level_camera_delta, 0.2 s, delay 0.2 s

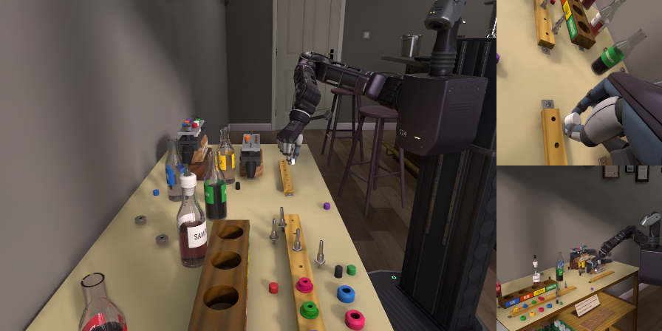R 128 352 983, 0 100 0, -66 0 -75, 5, tips 13 26 104, 14 51 106, 6 38 53, -8 35 47, -19 35 43. Base. Camera 1245, 0 35 94, 100 1 0

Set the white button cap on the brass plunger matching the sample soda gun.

R446462575501501500495t501511497i501489496m500499501r500499500l500500500 B500500500
